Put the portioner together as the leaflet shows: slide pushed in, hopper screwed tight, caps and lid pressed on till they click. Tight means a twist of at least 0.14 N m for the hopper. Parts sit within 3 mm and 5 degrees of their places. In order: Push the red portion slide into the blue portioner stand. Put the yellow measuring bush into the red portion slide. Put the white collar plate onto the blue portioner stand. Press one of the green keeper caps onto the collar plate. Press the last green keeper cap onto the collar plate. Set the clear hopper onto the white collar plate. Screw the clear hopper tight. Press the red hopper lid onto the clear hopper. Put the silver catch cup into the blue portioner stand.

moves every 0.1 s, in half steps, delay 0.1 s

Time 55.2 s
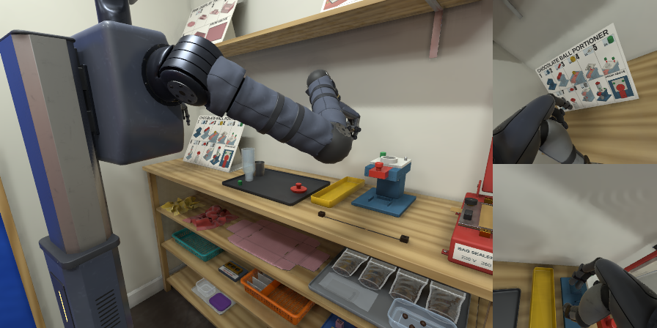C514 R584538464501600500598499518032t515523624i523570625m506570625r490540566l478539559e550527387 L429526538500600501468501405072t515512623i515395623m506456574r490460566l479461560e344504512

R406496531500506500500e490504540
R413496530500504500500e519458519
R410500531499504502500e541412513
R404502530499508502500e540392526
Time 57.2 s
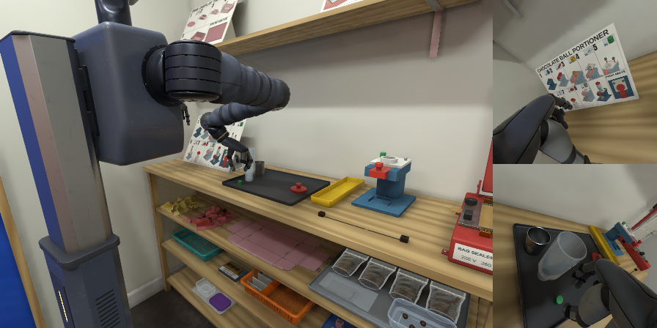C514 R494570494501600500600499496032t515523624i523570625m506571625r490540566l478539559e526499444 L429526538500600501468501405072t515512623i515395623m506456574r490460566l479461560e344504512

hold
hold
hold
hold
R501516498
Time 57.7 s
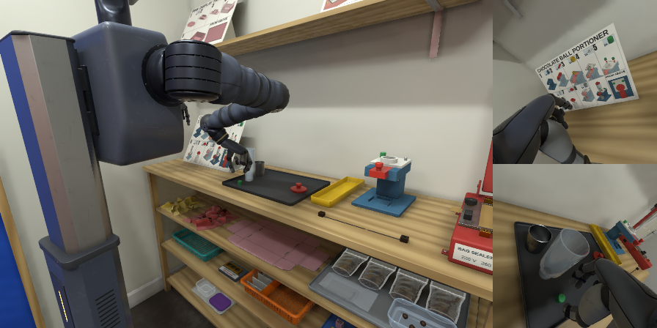C514 R494571494500600500600500496032t515523624i523570625m506571625r490540566l478539559e525500444 L429526538500600501468501405072t515512623i515395623m506456574r490460566l479461560e344504512

R501534498499500502500
R501544498
R500542500t500504500i500497500m500496500
R500536500t500505500i500496500m500495500e493514501
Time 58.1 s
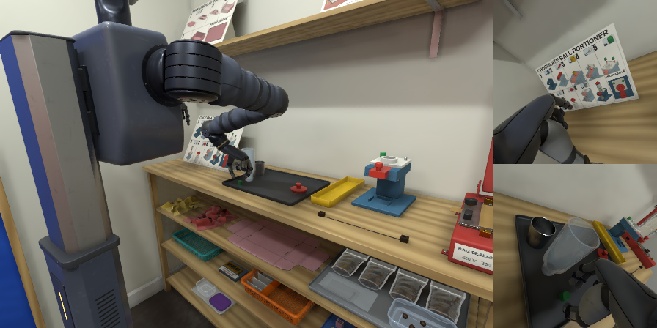C514 R494578494500600500600500496032t515523624i523570625m506570625r490540566l478539559e525504444 L429526538500600501468501405072t515512623i515395623m506456574r490460566l479461560e344504512

R500528500i500496500m500495500
R501516498t500504500i500496500m500495500
Rt500503500i500496500m500495500
Rt500503500i500496500m500495500
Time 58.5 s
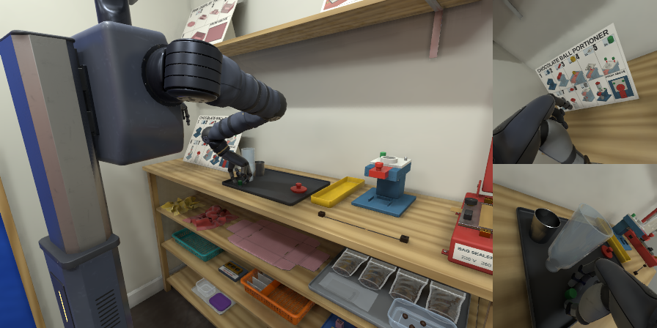C514 R494583494500600500600500496023t515528624i523566625m506565625r490540566l478539559e523506444 L429526538500600501468501405072t515512623i515395623m506456574r490460566l479461560e344504512

Rt500504500i500496500m500495500
Ri500496500m500495500
Rt500504500i500496500m500495500
Rt500499500i500495500m500495500
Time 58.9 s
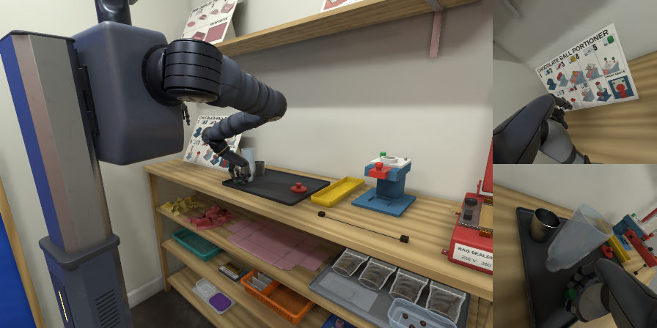C514 R494583494500600500600500496014t515531624i524561625m506559626r490540566l478539559e523506444 L429526538500600501468501405072t515512623i515395623m506456574r490460566l479461560e344504512

Rt500503499i500499499m500498499
Rt501511497i499497499m500496498r500500498l501500499
Rt502519494i499495497m500495496r500500497l501500497
Ri499493497m500494496
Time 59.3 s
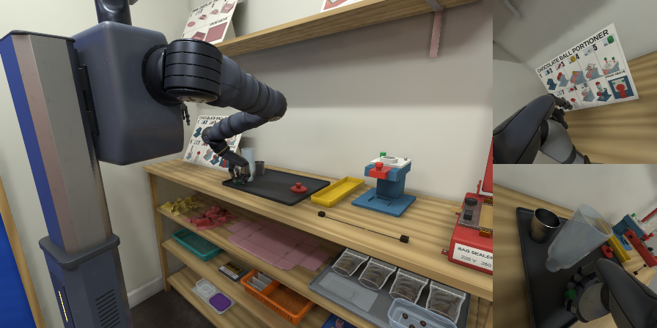C514 R494583494500600500600500496012t515531624i524559625m506557625r490540565l479539559e523506444 L429526538500600501468501405072t515512623i515395623m506456574r490460566l479461560e344504512

R500490500t501517495i499491497m499492496r500500497
R500476500t501515495r500500497l500500498
R506462497l500500498
R520450493r500500497l500501498
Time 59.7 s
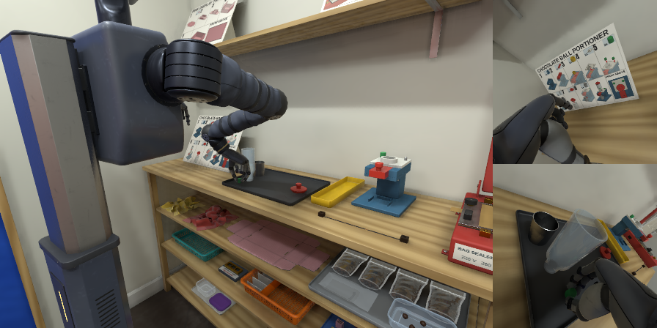C514 R494579494500600500600500496009t516534624i524559625m506557625r490540561l479540555e524505444 L429526538500600501468501405072t515512623i515395623m506456574r490460566l479461560e344504512

R540446485t500510497i498494498m500495498l500501498
R564444475r500501497l500501498e556452464
R582448467l500501498
R591452463l500501498
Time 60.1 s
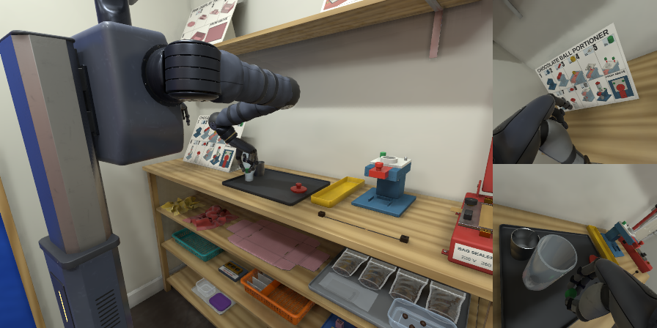C514 R505568490500600500600500496009t516533624i524559625m505557625r490541558l479541553e532498439 L429526538500600501468501405072t515512623i515395623m506456574r490460566l479461560e344504512

R596458461t500513496i499493498m500494498r499501498
R598462462t500514495i499492497m500493497e561460426
R598466462t501516495i498491497r499501499
R599468461i498491497m500492496r500502499
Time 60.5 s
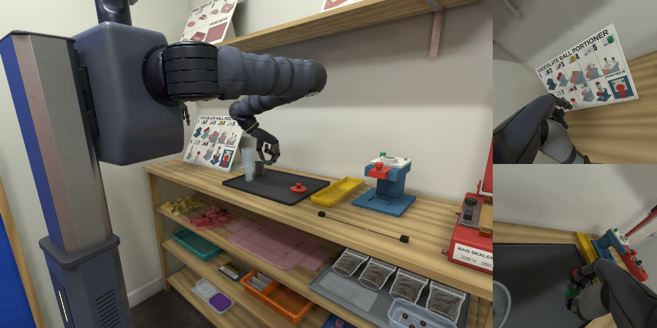C514 R526559481499600500600501496009t515534624i524559625m506557625r490542556l478542551e546489424 L429526538500600501468501405072t515512623i515395623m506456574r490460566l479461560e344504512

R602470460
R602472460e535476419
R602474460t501513496i499492498m500494497e528478424
R602476460t501515495i499492497m500493497e524482422 Le500498500
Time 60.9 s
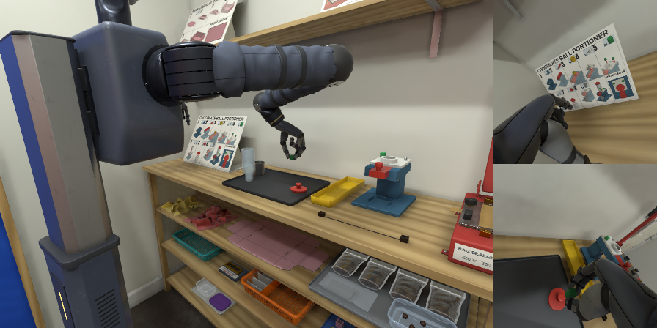C514 R547552473499600500600501496009t515534624i524559625m506557625r490543556l478542551e556484406 L429526538500600501468501405072t515512623i515395623m506456574r490460566l479461560e344504512

R602478460e518490425
R602480460e513494430
R603478461e510490432
R602482460t500511497i498494498m500495498e507496438
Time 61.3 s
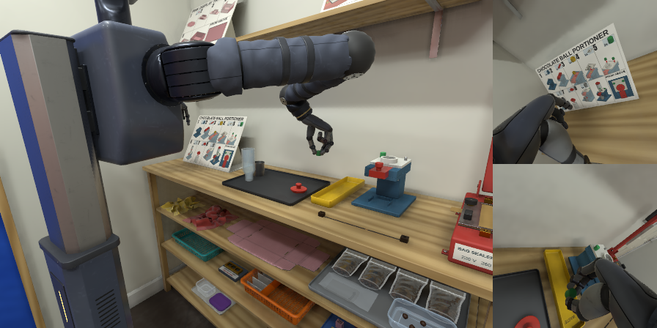C514 R570548464499600500600501496009t515534624i524559625m506557625r490543556l478542551e560481389 L429526538500600501468501405072t515512623i515395623m506456574r490460566l479461560e344504512

R602482460e504498447
R603484461e502498455
R603486461t501512496m500494497e500500462
R603488461t501514496i499493498e499500468
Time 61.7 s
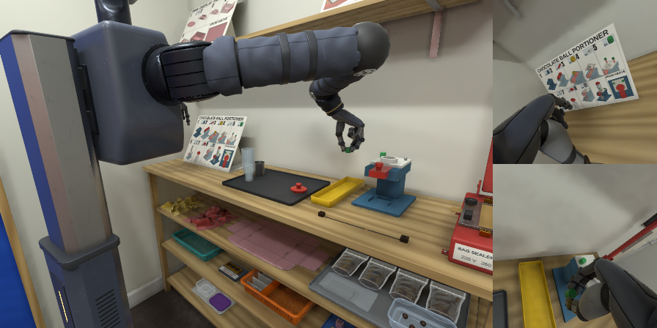C514 R592544455499600499600501496010t515533624i524559625m506557625r490543556l478542551e561480377 L429526538500600501468501405072t515512623i515395623m506456574r490460566l479461560e344504512

R604488459t502516495i499492498m500493497
R603490458i498491497m499492496
R597494460
R587498465
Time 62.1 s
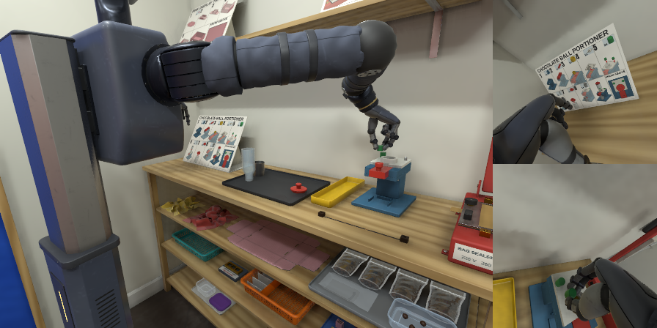C514 R615542446499600499600501496009t516534624i524559625m506557625r490543556l478542551e561481372 L429526538500600501468501405072t515512623i515395623m506456574r490460566l479461560e344504512

R572502473
R553504481
R534504489e499498506
R515502494499500497500t500511497i499494498m501495498
